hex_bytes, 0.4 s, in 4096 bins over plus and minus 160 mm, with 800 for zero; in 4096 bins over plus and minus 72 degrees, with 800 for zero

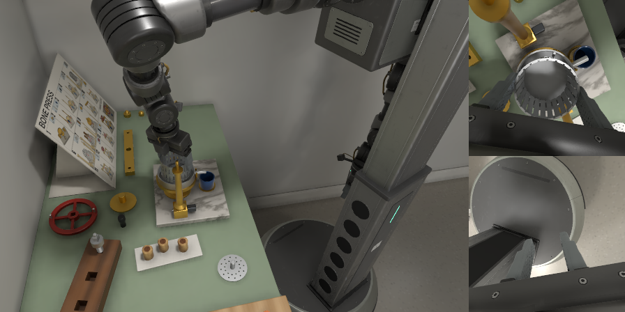R 526 1049 983, -21 97 -11, 42 19 89, 40. L -130 670 729, 9 98 19, 88 1 -47, 85. Base. Camera 1572, 4 66 75, 100 -6 0

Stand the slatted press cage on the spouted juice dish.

800800800800800800A387E67FF882800800800504800800800
